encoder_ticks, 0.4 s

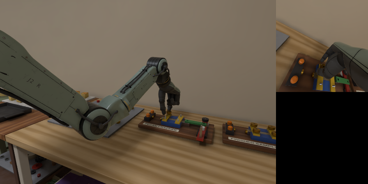R joints 20 38 84 2 -85 -3, 757 -214 71, 0 0 -100, 96 -27 0, 15, tips 19 32 149, 20 80 150, 8 52 89, -13 48 79. Torso joints 577. Base. Camera -17 -432 362, 87 43 -24, 44 -90 0
2272,2475,3008,2073,1081,2011,15,19,32,149,20,80,150,8,52,89,-13,48,79,577,0,0,2048

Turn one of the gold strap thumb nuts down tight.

2308,2474,3008,2095,1081,1980,15,19,32,149,20,80,150,8,52,90,-13,48,79,577,0,0,2048
